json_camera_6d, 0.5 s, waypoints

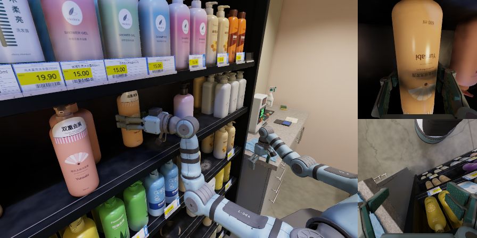R 497 286 1046, 1 92 38, -93 15 -34, 120. L -185 -6 616, -92 -13 36, -39 36 -85, 70. Camera 1598, -1 -92 -39
{"right": {"position": [0.497, 0.286, 1.046], "rotation": [0.368, 0.354, -0.860, -0.930, 0.151, -0.335], "gripper": 0.120}, "left": {"position": [-0.185, -0.006, 0.616], "rotation": [0.016, 0.924, 0.382, -0.386, 0.358, -0.850], "gripper": 0.070}}

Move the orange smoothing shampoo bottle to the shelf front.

{"right": {"position": [0.499, 0.286, 1.045], "rotation": [0.368, 0.355, -0.859, -0.930, 0.149, -0.336], "gripper": 0.120}, "left": {"position": [-0.182, -0.011, 0.613], "rotation": [0.009, 0.922, 0.386, -0.387, 0.359, -0.849], "gripper": 0.060}}
